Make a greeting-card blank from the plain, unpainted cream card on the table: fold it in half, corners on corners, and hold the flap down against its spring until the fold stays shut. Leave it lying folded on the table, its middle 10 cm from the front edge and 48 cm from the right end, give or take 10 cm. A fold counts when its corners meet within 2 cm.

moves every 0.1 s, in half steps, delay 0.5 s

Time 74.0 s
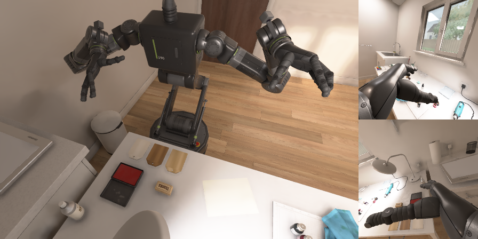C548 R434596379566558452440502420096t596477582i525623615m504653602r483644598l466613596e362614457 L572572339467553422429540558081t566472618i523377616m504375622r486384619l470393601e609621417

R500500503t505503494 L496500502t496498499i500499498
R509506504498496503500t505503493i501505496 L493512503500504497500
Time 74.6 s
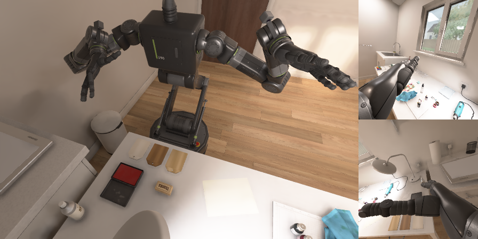C548 R434597379566558452441502420096t609486567i525627613m504653602r483644598l466614596e362614457 L572572340467553422429540558027t556396574i526362603m505347602r483356598l461380589e609621417

R561550487482480522500t503504490i501504496l498503497 L475590494495532479500e468574566
R559550493482480522500t503503492i501504496l498503497 L476588493495532479500e477554570
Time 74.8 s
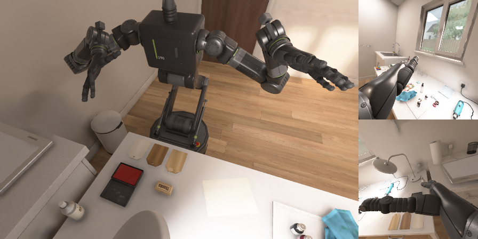C548 R436598380566559453443499418096t612488563i525629612m504653602r483644598l466614596e363615456 L571575340466554423431542559027t556396574i526362603m505347602r482355597l461380589e607624418

R559550500483478520500t502502491i501504496l499504497 L479586492495532479500
R557548506483478520500t502502492l499504497 L483582490495534479500
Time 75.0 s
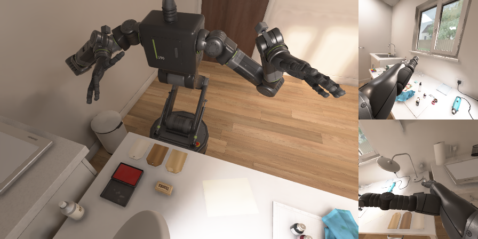C548 R441602378565560454447492415096t616490554i525631610m504653602r483644598l466614595e365619455 L569582339462555426440546565027t555396574i527360601m505347602r482355597l461380589e604633422

R555550510482480522500t502502490i500504496l499503496 L484582488495534479500
R552548513483480520500t501503491i500504496l499503496 L488580486495532479500
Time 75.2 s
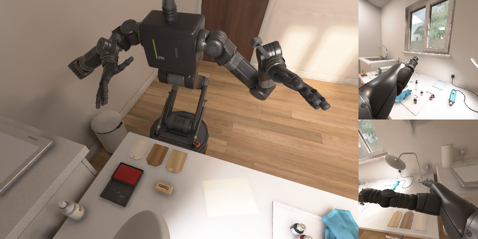C548 R448608377564562455455483413096t618495548i526634607m504653602r483644598l465615594e367622452 L566592338458557429452552571028t555396574i526360601m505347602r482355597l461380589e600642429

R549546518483478520500i500504496l499503496e529548511 L489576485495532479500
R540540519484480518500i500504495l499503496e562598530 L492566484497528480500
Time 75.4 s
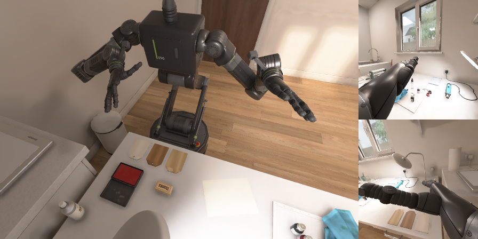C548 R454613376563564456463474411096t620498544i526634607m504653602r483644598l464617592e370626451 L564601337454559433464556575028t555396574i526359601m505347602r482355597l461380589e598646435

R532538521486484517500i500504495l499503496e599634551 L493558485496526482500
R528538520487484515500i501504495l499503496e612630563 L495558487496526482500
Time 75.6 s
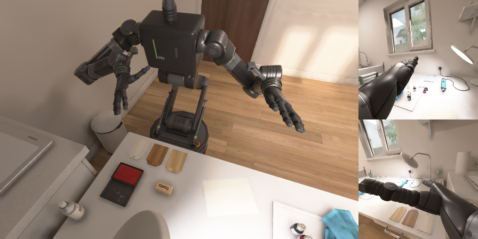C548 R460618377561566456472466410096t622501539i526636606m504653602r483644598l463619590e372629451 L562610336451562438478559577028t555396574i526359601m505347602r482355597l461380589e599646441

R528540523484482518500e598596566 L496560482494528481500
R530542519485480521500l499503496e565558554 L495564479495532479500
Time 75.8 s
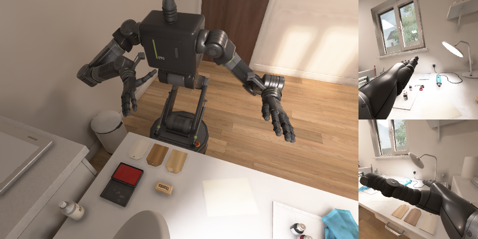C548 R465623379559568457482459411096t622502533i526638604m504653602r483644598l463619590e375634452 L561618335449564443491562578028t555396574i526359601m505347602r482355597l461380589e600645445

R530544509484480523500i500504495e528526533 L496564478496534478500
R530542497482480522500l499503496 L496562475496534478500
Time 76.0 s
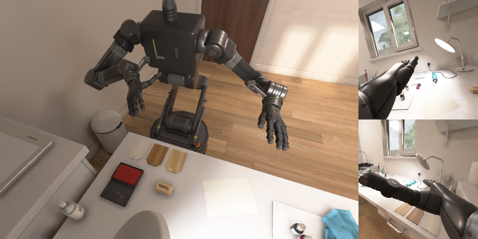C548 R469627381558570457490454412096t622501532i526639603m504653602r483644598l463619590e384647456 L560625333448567447502563578028t555396574i526359601m505347602r482355597l461380589e603642445

R527542493482478522500 L497560473494532478500
R526540491483478520500i501504495l499503496 L498556472494532478500
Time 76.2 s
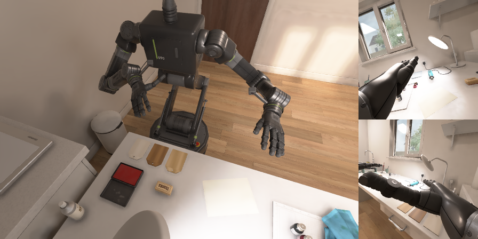C548 R472631383556571457498449414096t622501532i526640602m504653602r483644598l463620589e394658463 L560631332447569451514564576028t555396574i526359601m505347602r482355597l461380589e604641444

R524538490483478520500l499503496 L500556473495532479500
R524536490483480520500l499503496 L499554470496532478500
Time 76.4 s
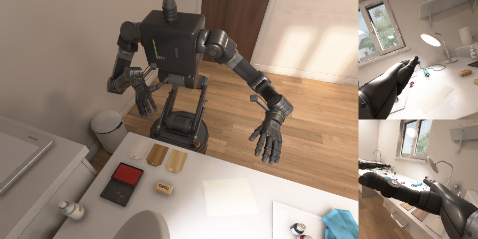C548 R476637384553573456511443418096t622501532i526640601m504653602r483644598l462620589e398661467 L560640329447574458531563572028t555396574i526359601m505347602r482355597l461380589e603641440

R521534488483480520500i500504495 L499550470496532478500
R518532488486482520500l499503496 L501542471495530479500
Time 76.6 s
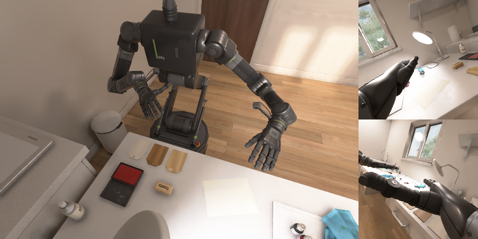C548 R478640383551574456519440422096t622501532i526641601m504653602r483644598l462620589e396660467 L560645327448576462540562568028t555396574i526359601m505347602r482355597l461380589e602642435

R514524490488484516500i500504495 L500534476494524484500
R512516494490488510500l499503496 L500524483497518488500
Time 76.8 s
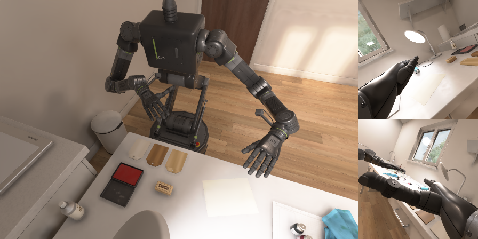C548 R481646382548575455532437429096t622501532i527642599m504653602r483644598l462621588e394658465 L560652324449580468555559559028t555396574i526359601m505347602r482355597l461380589e600642428

R507510497493492507500i500501498 L500514490499512492500
R503506500497496505500l500503496 L499506494499506494500
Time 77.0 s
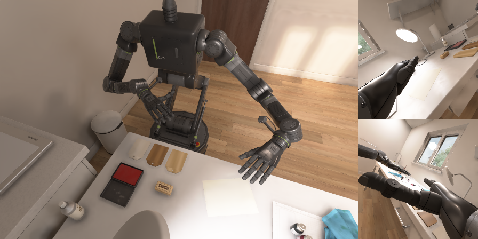C548 R483648381546576454539436434096t622501532i527643598m504653602r483644598l462621588e392656463 L560657321452583471563556554028t555396574i526359601m505347602r482355597l461380589e598640421

Ri500498502l500503496
Ri500498503l499503496
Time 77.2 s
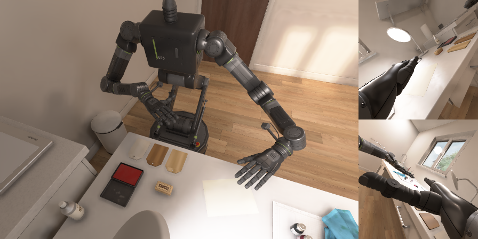C548 R485651380544577453547436439096t622501532i527645595m504653602r483644598l462622587e391654460 L560661318454585474571553546028t555396574i526359601m505347602r482355597l461380589e596639415

hold
hold
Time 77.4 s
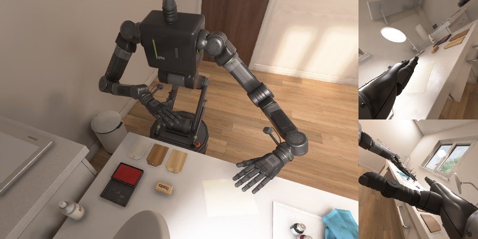C548 R486653379544576453551436443096t622501532i527646594m504653602r483644598l461623586e390653459 L560663317455586476575551542028t555396574i526359601m505347602r482355597l461380589e595638412

hold
Ri500500499
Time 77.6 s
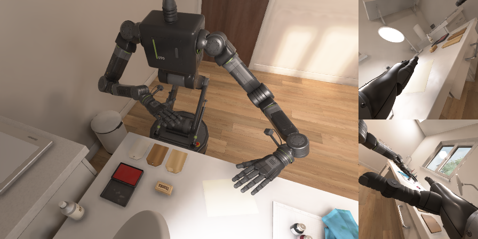C548 R486653379543577453552436443096t622501532i527645594m504653602r483644598l462623585e390653459 L560663317456587476576550542028t555396574i526359601m505347602r482355597l461380589e595638411

hold
Ri500500499 L498496503
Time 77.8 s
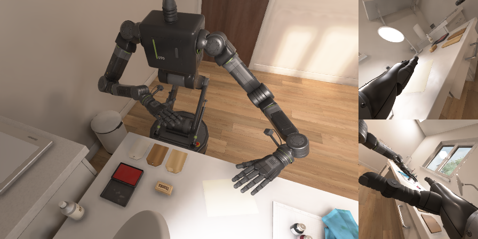C548 R486653379543577453552436443096t622501532i527644597m504653602r483644598l461625582e390653459 L560663317456587476576550542028t555396574i526359601m505347602r482355597l461380589e595638411

Ri500500501
Ri500500501
L500496503
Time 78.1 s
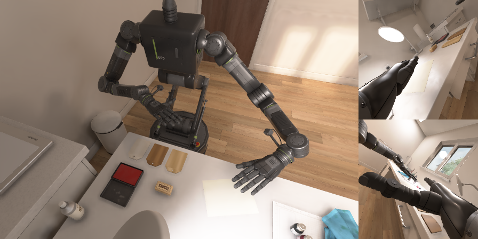C548 R486653379543577453552436443096t622501532i527644597m504653602r483644598l460626582e390653459 L560663317456587476576550542028t555396574i526359601m505347602r482355597l461380589e595638411

Ri500501498
Ri500503496
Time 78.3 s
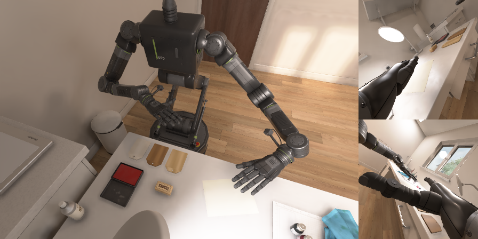C548 R486653379543577453552436443096t622501532i527644596m504653602r483644598l460626582e390653459 L560663317456587476576550542028t555396574i526359601m505347602r482355597l461380589e595638412

Le488510496
Ri501504495 Le473524493
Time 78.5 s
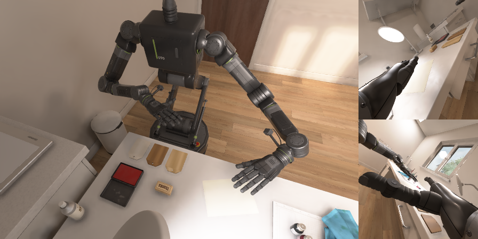C548 R486653379543577453552436443096t622501532i527644596m504653602r483644598l460626582e390653459 L560663317456587476576550542028t555396574i526359601m505347602r482355597l461380589e595638412

Ri501502497 Le464532489
Ri500501499 L497498500e462530488
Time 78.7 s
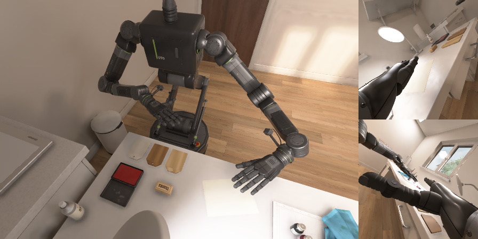C548 R486653379543577453552436443096t622501532i527643598m504653602r483644598l460626582e390653459 L560663317456587476576550542028t555396574i526359601m505347602r482355597l461380589e595638412

Ri500499502 L496504499501500496500e471520489
Ri499498503 L492512497503500492500
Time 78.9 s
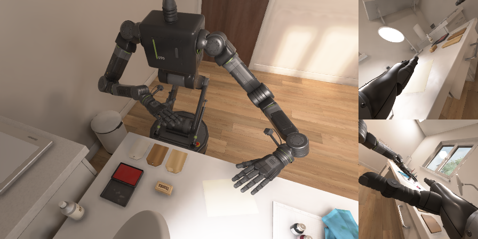C548 R486653379543577453552436443096t622501532i527644596m504653602r483644598l460626582e390653459 L560663317456587476576550542028t555396574i526359601m505347602r482355597l461380589e594639412

Ri500499500 L490526497505500489500
L489536495509500484500
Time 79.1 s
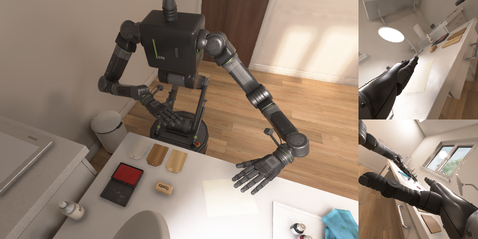C548 R486653379543577453552436443096t622501532i527646594m504653602r483644598l460626582e390653459 L560663317456587476576550542028t555396574i526359601m505347602r482355597l461380589e591642411

Ri500502497 L491538496510500483500
Ri500504495 L496536499507500483500
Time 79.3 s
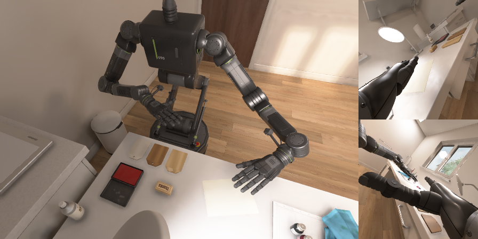C548 R486653379543577453552436443096t622501532i527646594m504653602r483644598l460626582e390653459 L560663317456587476576550542028t555396574i526359601m505347602r482355597l461380589e587644410

L500532503505500489500
Ri500502497 L500528503
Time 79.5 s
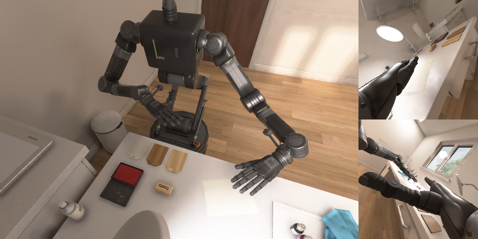C548 R486653379543577453552436443096t622501532i527644596m504653602r483644598l460626582e390653459 L559665316459588477577547542028t555396574i526359601m505347602r482355597l461380589e587644409

Ri500499500 L499520502
Ri500498502 L499514502
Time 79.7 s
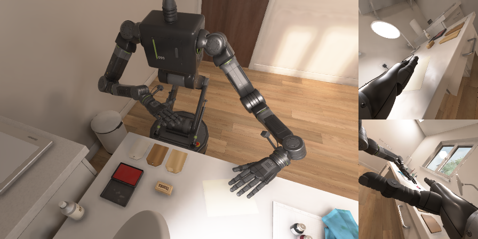C548 R486653379543577453552436443096t622501532i527643597m504653602r483644598l460626582e390653459 L558671316466592481581539544028t555396574i526359601m505347602r482355597l461380589e586644408

Ri500498503 L497508508500496500500i500500499
L494504515501492498500i500500499
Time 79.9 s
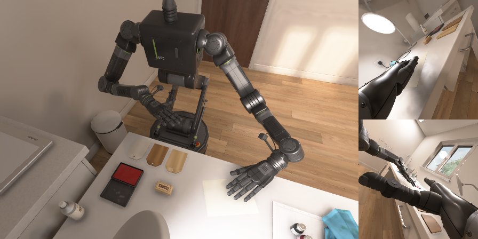C548 R486653379543577453552436443096t622501532i527645595m504653602r483644598l460626582e390653459 L559674316469594483582535545028t555396574i526359601m505347602r482355597l461380589e586644407

L489504532501482498500i501500498
Ri500499501 L485504546501474498500i502498497
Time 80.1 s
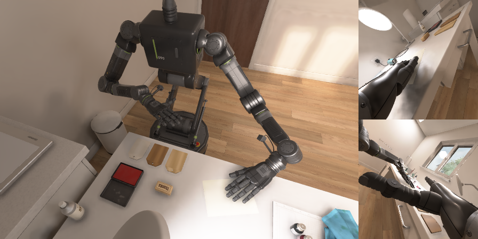C548 R486653379543577453552436443096t622501532i527646593m504653602r483644598l460626582e390653459 L559677316470594484582534545028t555396574i526359600m505347602r482355597l461380589e585644407

L482504556501468498500i502497495
L481502558501466498500i502498496m500501501l499497496
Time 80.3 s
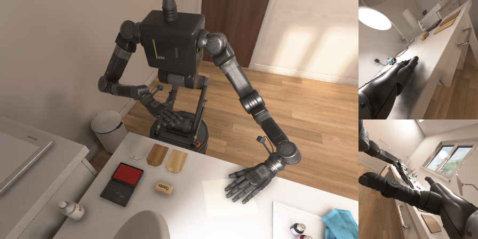C548 R486653379543577453552436443096t622501532i527645595m504653602r483644598l460626582e390653459 L559678316469594483582535545029t555396574i526357598m505346601r482355597l461380589e585645408

L478502558501464498500i502498495
L476502554501464498500i502497494m499502502l499496495
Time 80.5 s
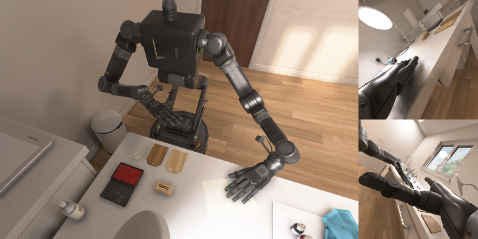C548 R486653379543577453552436443096t622501532i527644596m504653602r483644598l460626582e390653459 L558678317470594482580535548029t555396574i526357598m505346601r482355597l461380589e586647412

L474500553501464498500i502496492m499502503l499496494
L475500551501464498500i501496491l500497496
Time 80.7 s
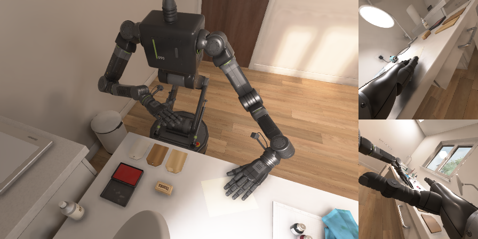C548 R486653379543577453552436443096t622501532i527643597m504653602r483644598l460626582e390653459 L557678322472594479575535557030t555396574i526357597m505346601r482355597l461380589e588651422

L474500550501464498500i500499498m500503504r500501501
L472500549503464500500i499503504r500501502l500499498
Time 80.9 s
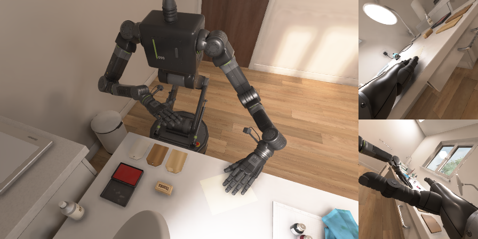C548 R486653379543577453552436443096t622501532i527643597m504653602r483644598l460626582e390653459 L555678327475594476567535565030t555396574i527356596m505345600r482355597l461379588e588654431

R503500495 L473500545503464500500i499503505m500504504
R511502488 L475500541501466498500i499503505m500504505r501501502l499499498
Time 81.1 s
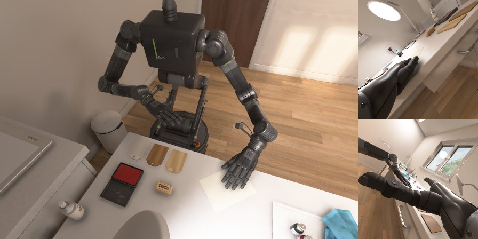C548 R486653379543577453552436443096t622501532i527643597m504653602r483644598l460626582e390653459 L552678334479594472556535575031t555396574i528354595m504345600r482355596l460377586e587656439

R523506475502498501500 L479500532501472498500l499498497
R535510461505498503500 L486500522502482501500m500504505
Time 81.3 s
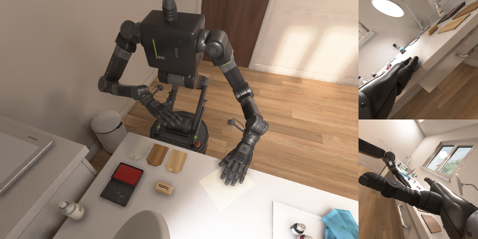C548 R486653379543577453552436443096t622501532i527643597m504653602r483644598l460626582e390653459 L551678337482594470548535580032t555396574i528352591m504345600r482355596l460377586e583659446

R547516448505500506500 L492488511502490501500i500499499r501500500
R558520440505500506500 L498474506m501503503r500500499
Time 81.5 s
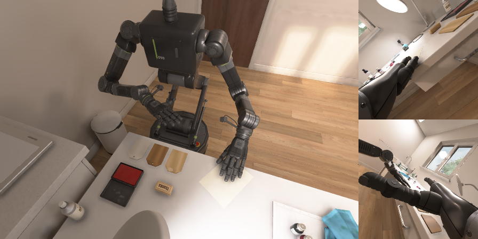C548 R486653379543577453552436443096t622501532i527643597m504653602r483644598l460626582e391653458 L548678342486594468538535586031t555396574i528354593m504345600r482355597l461378586e577663452

R560520437505500506500e559488434 L507470505500504500500m501503502
R559522439507500505500e553478432 L517478510496512502500m500499498
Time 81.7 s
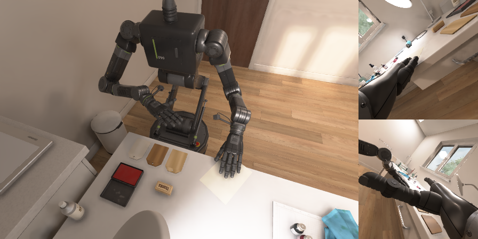C548 R487653377543577453552436443096t622501532i527643597m504653602r483644598l460626582e393653456 L546678346490594466528535589030t555396574i527355596m504346601r482355598l460378587e570666456

R559522439507502505500e555472434 L537486527492520504500m500497497
R558524440507502507500e553462432 L554488541488526506500
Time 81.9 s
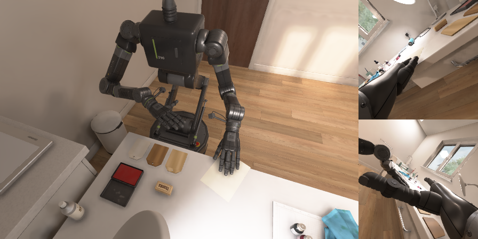C548 R491655373542578455553438442096t622501532i527643597m504653602r483644598l460626582e397653450 L545678347491594466522535591030t555396574i527356597m504346602r483355598l460378587e567667458

R558526440507500507500e559458434 L567494551488528506500e593428569
R555530441509500509500e561454438 L572502551488528506500e578426566
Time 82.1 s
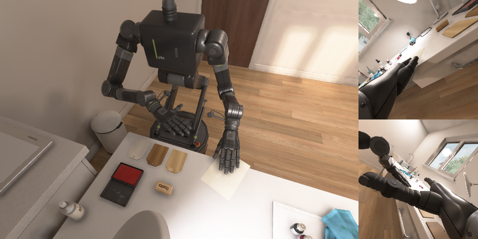C548 R499658365540581457555441441096t622501532i527643597m504653602r483644598l460626582e403652443 L545675348491594466522535591028t555396574i527355595m505350605r483356598l460378587e568667457

R552532444510500507500e560446440 L571516548488528506500e556436555
R547532448509500509500e558436440 L569526545487526508500e528460540
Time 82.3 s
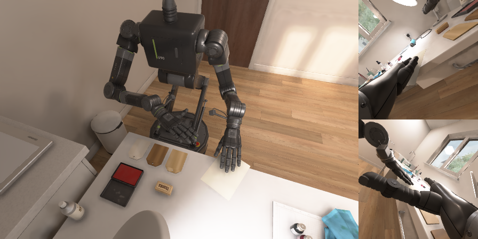C548 R504660360539582458556443440096t622501532i527643597m504653602r483644598l460626582e409649436 L547674349489593465526537589029t555396574i527355595m505349604r483355597l460378587e574664460

R536530460509500509500e552438451 L560540533487526508500e497496515
R528526468507500507500e547446462 L546552521487528508500
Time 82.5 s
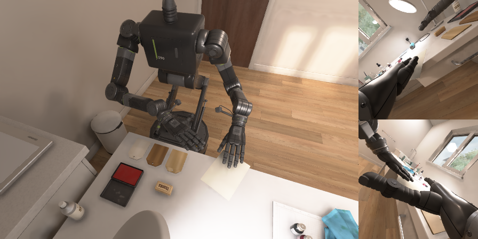C548 R510663354536584460557446438096t622501532i527643597m504653602r483644598l460626582e415644429 L553673354484591462534541585030t555396574i527355595m505347602r483355597l460378587e584656467

R517520480507500505500e536462477 L527548507489524505500
R508514486e527480487 L512536501493514503500
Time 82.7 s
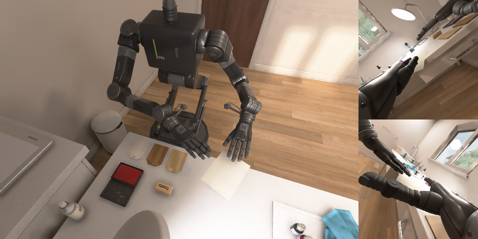C548 R516666348534587463559450436096t622501532i527643597m504653602r483644598l460626582e421639423 L561673359478589461541545579030t555396574i527355595m505347602r483355597l460378587e590649473

R502504494502500501500 L501516498497508500500
hold
